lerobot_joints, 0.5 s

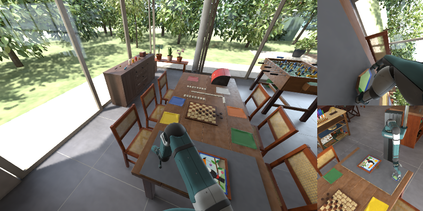R joints -26 70 100 -39 -47, 588 247 790, 50 -25 -83, 46 89 2, 56, tips 15 -2 124, 15 95 126, 6 43 74. Torso joints 749. Base. Camera 26 183 1715, 79 9 -61, 11 -99 0
{"j1.pos": -26.5, "j2.pos": 70.1, "j3.pos": 100.2, "j4.pos": -39.4, "j5.pos": -47.2, "grip.pos": 58, "thumb_x.pos": 15.5, "thumb_y.pos": -1.9, "thumb_z.pos": 124.4, "index_x.pos": 15.5, "index_y.pos": 95.4, "index_z.pos": 125.8, "middle_x.pos": 6.3, "middle_y.pos": 43.1, "middle_z.pos": 73.7, "t1.pos": 749.4, "forward.pos": 0.0, "left.pos": 0.0, "turn_left.pos": 0.0}

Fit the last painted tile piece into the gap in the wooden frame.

{"j1.pos": -26.5, "j2.pos": 70.7, "j3.pos": 99.7, "j4.pos": -39.5, "j5.pos": -47.1, "grip.pos": 53, "thumb_x.pos": 15.4, "thumb_y.pos": -0.2, "thumb_z.pos": 124.5, "index_x.pos": 15.5, "index_y.pos": 89.8, "index_z.pos": 125.9, "middle_x.pos": 6.4, "middle_y.pos": 43.2, "middle_z.pos": 73.3, "t1.pos": 749.4, "forward.pos": 0.0, "left.pos": 0.0, "turn_left.pos": 0.0}
